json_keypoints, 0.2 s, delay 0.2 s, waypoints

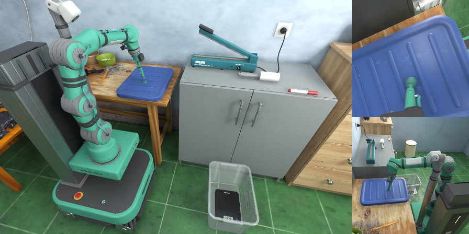R 175 423 720, 14 10 -98, -19 -97 -13, 0. Camera 597 -553 1321, -16 74 -65, 98 21 0
{"arm": {"points": [158.2, 410.5, 837.8, 177.0, 432.8, 721.0, 173.2, 413.4, 718.4]}}

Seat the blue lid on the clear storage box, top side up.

{"arm": {"points": [161.0, 406.6, 865.1, 180.0, 430.6, 748.7, 176.2, 411.2, 745.8]}}
